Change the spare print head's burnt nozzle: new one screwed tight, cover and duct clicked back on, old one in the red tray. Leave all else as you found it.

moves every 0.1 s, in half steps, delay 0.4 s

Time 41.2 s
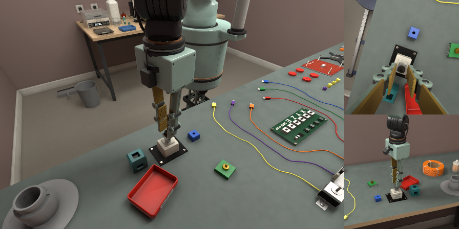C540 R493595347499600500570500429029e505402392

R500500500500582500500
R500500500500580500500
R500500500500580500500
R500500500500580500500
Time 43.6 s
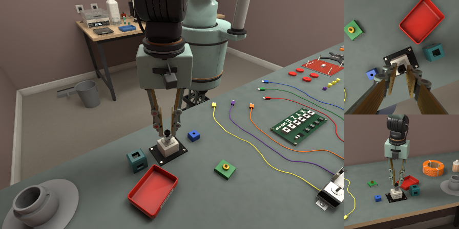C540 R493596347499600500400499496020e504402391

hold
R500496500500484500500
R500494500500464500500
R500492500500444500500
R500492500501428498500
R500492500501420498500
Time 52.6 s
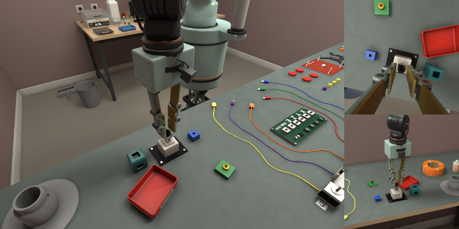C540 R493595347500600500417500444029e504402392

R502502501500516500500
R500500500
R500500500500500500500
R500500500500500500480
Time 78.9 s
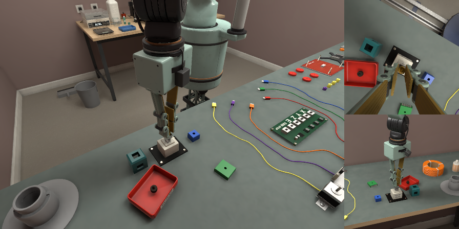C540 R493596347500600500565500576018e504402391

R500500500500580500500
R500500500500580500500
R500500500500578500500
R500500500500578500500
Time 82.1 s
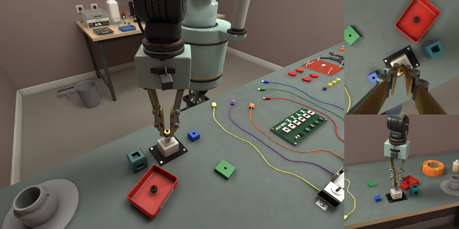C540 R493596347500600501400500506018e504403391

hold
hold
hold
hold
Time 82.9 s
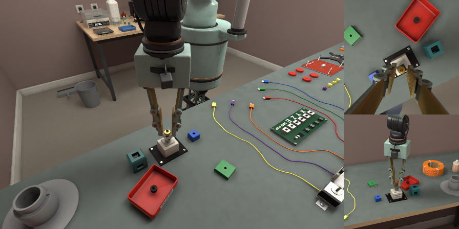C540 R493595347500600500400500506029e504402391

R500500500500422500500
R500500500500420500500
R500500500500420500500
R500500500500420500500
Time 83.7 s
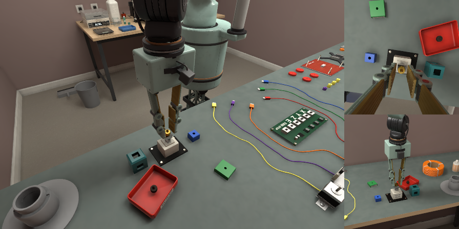C540 R493595347500600500422500438029e504402391

R500500500500420500500
R500500500500422500500
R500500500500422500500
R500500500500420500500
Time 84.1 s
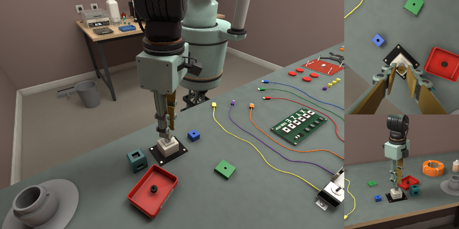C540 R493595347500600500472500404029e504402391

R500500500500420500500
R500500500500420500500
R500500500500420500500
R500500500500422500500
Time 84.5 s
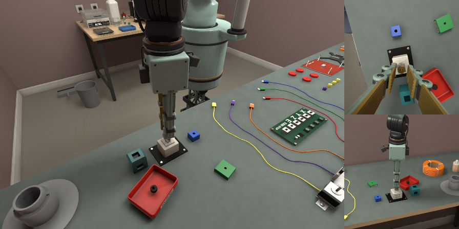C540 R493596347500600500532500405029e504402391

R500500500502422501500
R500500500502420501500
R500500500500420500500
R499500502500420500500
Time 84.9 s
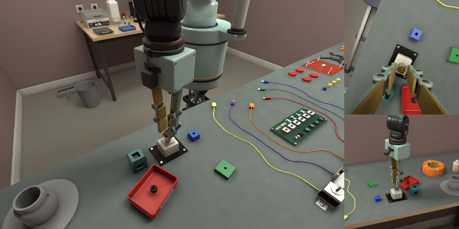C540 R493595347500600500581500441029e504402392

R500500500500420500500
R501500498500420500500
R500500500500420500500
R500500500500422500500
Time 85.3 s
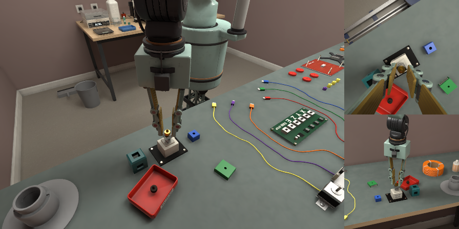C540 R493596347500600500600500498029e504402391

R500500500500422500500
R500500500500420500500
R500500500500420500500
R500500500500420500500
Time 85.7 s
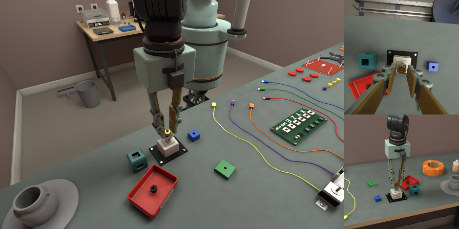C540 R493595347500600500583500556029e504402391

R500500500500422500500
R500500500500438500500
R500502500500456500500
R500502500500476500500
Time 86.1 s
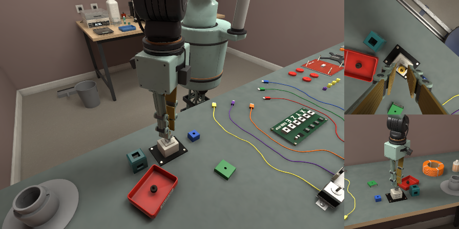C540 R493595347500600500536500593029e504402391

R500500500500492500500
hold
R500500500500500500480
hold
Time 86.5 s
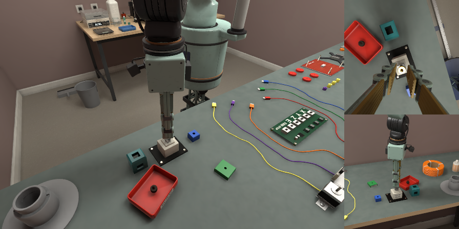C540 R493596347500600500488500599029e504402391

hold
hold
hold
hold
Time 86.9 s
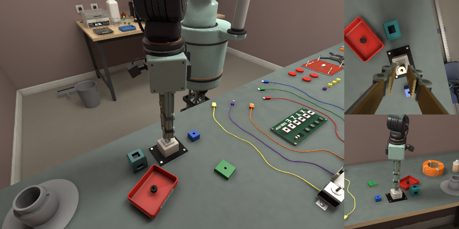C540 R493596347500600500484500599027e504402391

hold
hold
R498500499
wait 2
R498502499500534500500
R498502499500568500500
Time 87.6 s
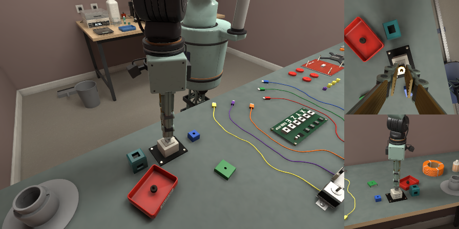C540 R493596347500600500484500599018e504402391

R498500499500580500500
R500500500502580501500
R498500499500580500500
R500500500500580500500
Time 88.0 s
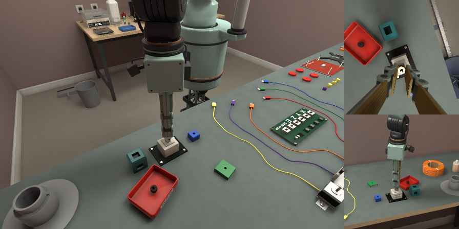C540 R493596347500600500502500600018e504403391

R498500499500580500500
R500500500502580501500
R500500500500580500500
R500500500498580499500
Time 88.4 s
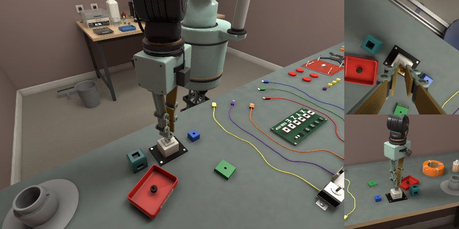C540 R493596347500600500559500581018e504402391

R500500500500580500500
R500500500502578501500
R500500500500578500500
R500500500498578499500
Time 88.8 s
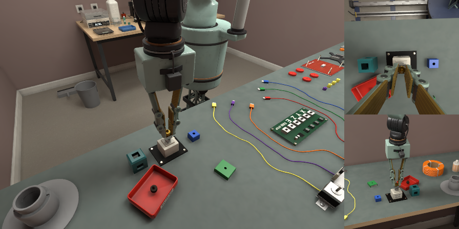C540 R493596347500600500595500532018e504403391

R500500500500580500500
R500500500500580500500
R500500500500578500500
R500500500500578500500
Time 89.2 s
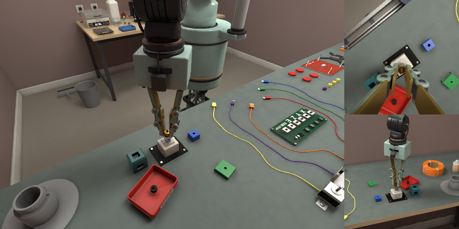C540 R493596347500600500596500473018e504403391

R500500500500580500500
R500500500500580500500
R500500500500578500500
R500500500498578499500
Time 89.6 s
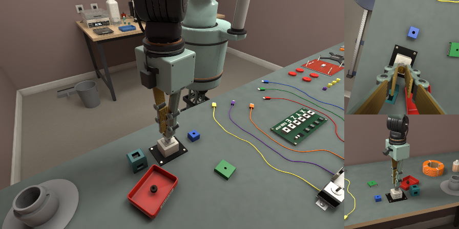C540 R493596347500600500563500423018e504403391

R500500500500580500500
R500500500500580500500
R501500498498578499500
R501500498500578500500
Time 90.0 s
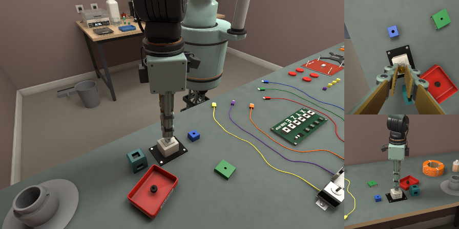C540 R493596347500600500508500400018e504403391

R501500498500580500500
R501500498499580502500
R501500498498578499500
R501500498498578499500
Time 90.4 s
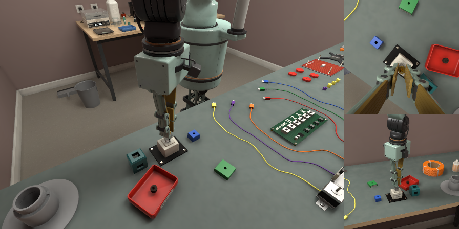C540 R493596347500600500449500414018e504403391

R498500499497578501500
R501500498499578502500
R501500498500558500500
R501500498500526500500
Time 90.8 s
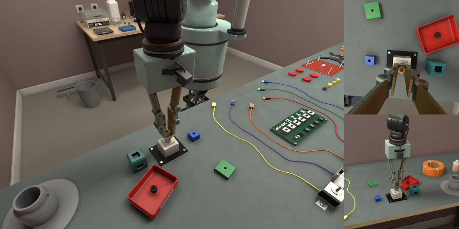C540 R493596347500600501409500458018e504403391

hold
hold
R499500497500498500511
hold
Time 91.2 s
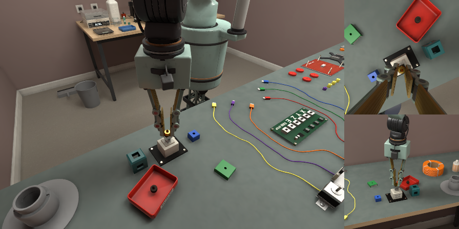C540 R493596347500600500400500506018e504403391

hold
hold
R499500502500492500500
R499500502500462500500
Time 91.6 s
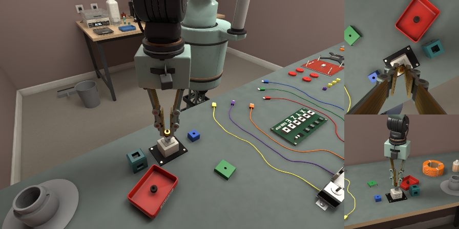C540 R493596347500600500400500507019e504403391

R500500500500434500500
R500500500500422500500
R500500500500420500500
R500500500500420500500
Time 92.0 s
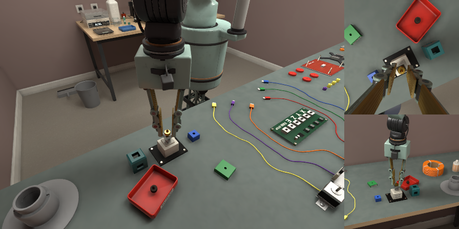C540 R493596347500600500400500500029e504403391

R500500500500420500500
R500500500500420500500
R500500500500420500500
R500500500500420500500
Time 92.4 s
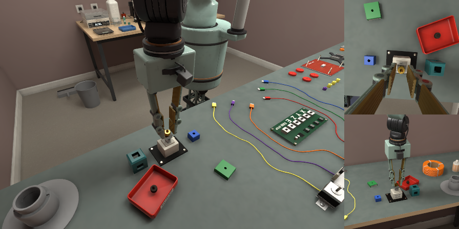C540 R493596347500600500417500444029e504403391

R500500500500420500500
R500500500500420500500
R500500500500420500500
R500500500500420500500
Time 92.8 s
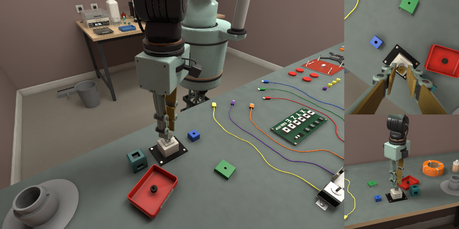C540 R493596347500600500464500407029e504403391

R500500500500422500500
R500500500502422501500
R500500500502420501500
R500500500500420500500
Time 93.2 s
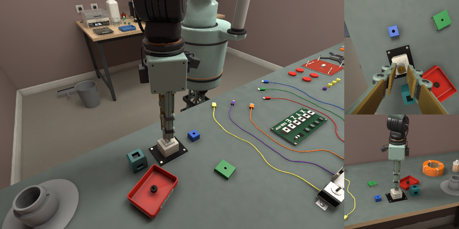C540 R493596347500600500525500403029e504403391

R500500500500420500500
R500500500500420500500
R500500500500420500500
R500500500500422500500
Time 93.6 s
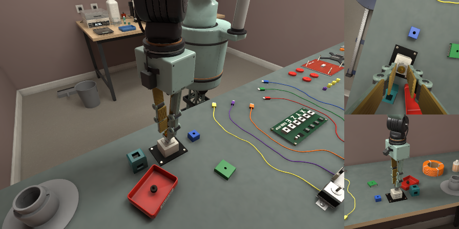C540 R493596347500600500576500435029e504403391

R500500500500422500500
R500500500500420500500
R500500500500420500500
R500500500500420500500
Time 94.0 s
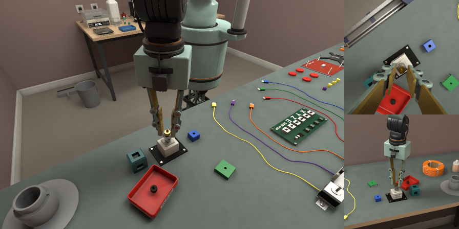C540 R493596347500600500600500491029e504403391

R500500500502420501500
R500500500500420500500
R501500498500420500500
R500500500500422500500
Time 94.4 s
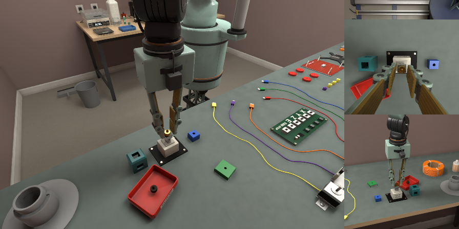C540 R493596347500600500587500549029e504403391

R500500500500422500500
R499500502500422500500
R500500500500436500500
R500500500500454500500
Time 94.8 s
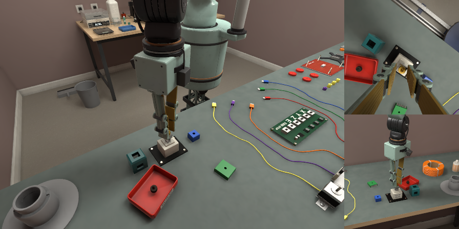C540 R493596347500600500543500591029e504403391

R500502500500476500500
hold
R500500500500500500500
R500498500500500500480
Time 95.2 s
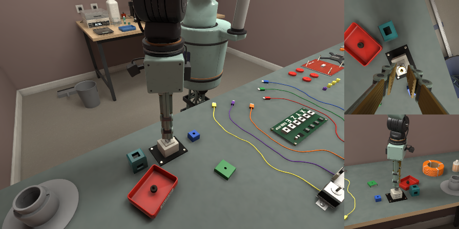C540 R493596347500600500491500600029e504403391

hold
hold
hold
hold
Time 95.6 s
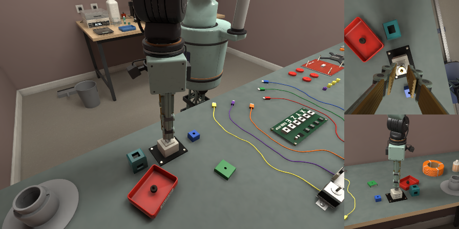C540 R493596347500600500484500599029e504403391

hold
hold
hold
hold
hold
